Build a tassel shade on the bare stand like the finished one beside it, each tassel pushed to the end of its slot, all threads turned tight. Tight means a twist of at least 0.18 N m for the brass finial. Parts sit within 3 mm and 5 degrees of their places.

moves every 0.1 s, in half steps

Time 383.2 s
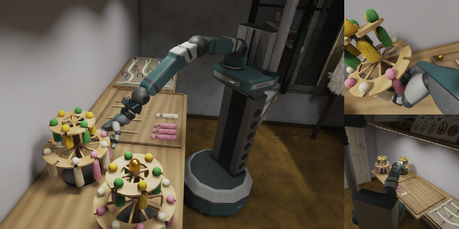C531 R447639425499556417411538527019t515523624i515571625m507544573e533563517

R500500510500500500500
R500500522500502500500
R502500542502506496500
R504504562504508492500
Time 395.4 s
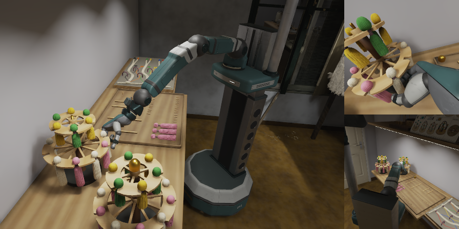C531 R447639425497553415409534524019t516523624i515572626m506543574e533562517

R502500512500502500500
R502500528500504498500
R506504550504508492500
R514508566508510482500
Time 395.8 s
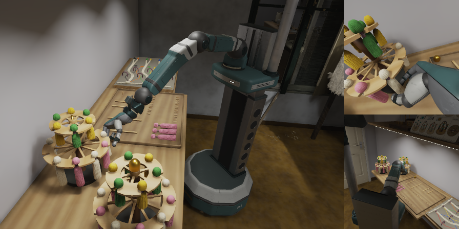C531 R448639430496553415410535527019t516523624i515572626m506543574e533557519

R528512572514516466500
R540516570522520452500
R548520568526524446500
R554522568528524446500
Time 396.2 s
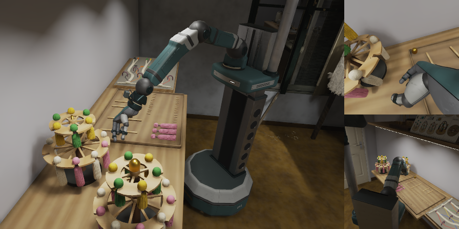C531 R455643445502564423429555544019t516523624i515572626m506543574e534547522

R560518572530526446500
R564514574532526448500
R566510576534528450500
R568504578536528452500
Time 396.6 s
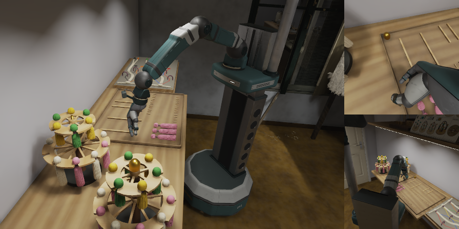C531 R468646461514576437461563567019t516523624i515572626m506543574e534543524

R572496580538528452500
R574488580540528454500
R574480578542528456500
R572474576544526458500
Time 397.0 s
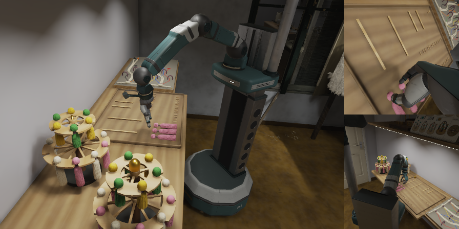C531 R484645478528584454496549587019t516523624i515572626m506543574e534541525

R572472574546526458500
R568476570546524462500
R550500550534516472500
R528522528520508482500
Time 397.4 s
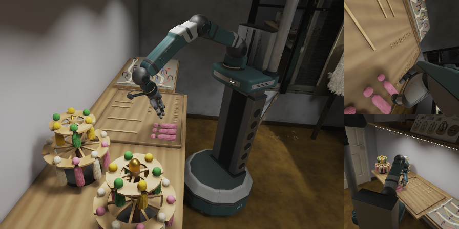C531 R497641492543586472520521596019t516523624i515572626m506543574e533543526

R512524510510504492500
hold
hold
hold
